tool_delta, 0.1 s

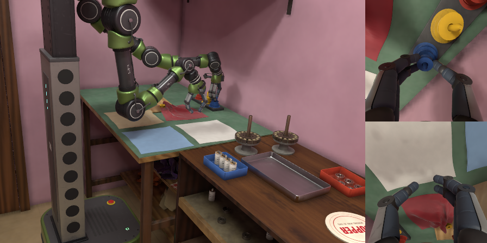R 99 557 1686, 0 100 0, -95 0 -32, 30, tips 0 -24 145, 12 23 146, -12 23 147. L 227 573 1991, 0 100 0, 52 0 86, 22, tips 0 20 145, 12 -20 146, -12 -20 146. Base. Camera 1445, 2 35 94, 100 -6 0

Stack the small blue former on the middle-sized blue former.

R500500500500500500499t500500500i500500500m500500500 L500500504500500500485t500488496i500509497m500511496 B500500500
